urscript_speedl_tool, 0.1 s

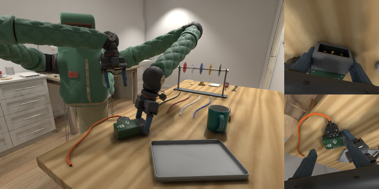R -113 167 666, 18 90 -40, 91 0 41, 68. L -4 320 567, -23 97 -11, 42 0 -91, 70. Camera 338, 0 30 95, 100 0 0

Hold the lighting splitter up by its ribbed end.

speedl(in_tool([0.000, 0.000, 0.000, 0.00, 0.00, 0.00]), a=5) # right
rq_move(97) # right
speedl(in_tool([-0.031, 0.004, -0.102, 0.00, 0.00, 0.00]), a=5) # left
rq_move(116) # left
